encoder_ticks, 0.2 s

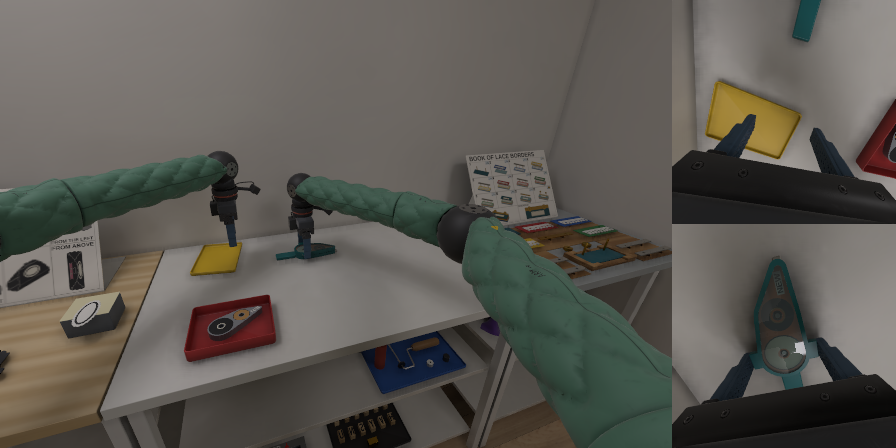R joints 90 18 -91 57 90 -88 -57, 1017 -82 25, 0 0 -100, -99 -11 0, 85. L joints 97 24 -96 66 97 -89 -41, 988 132 103, 0 0 -100, -99 -14 0, 76. Torso joints 506. Camera 155 -17 499, 89 -18 -41, -20 -98 0
3069,2250,1013,2699,3072,1041,1400,85,3156,2324,954,2794,3153,1030,1580,76,506

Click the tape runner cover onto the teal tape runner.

3059,2249,1013,2694,3072,1051,1395,72,3156,2322,954,2789,3153,1029,1577,76,505
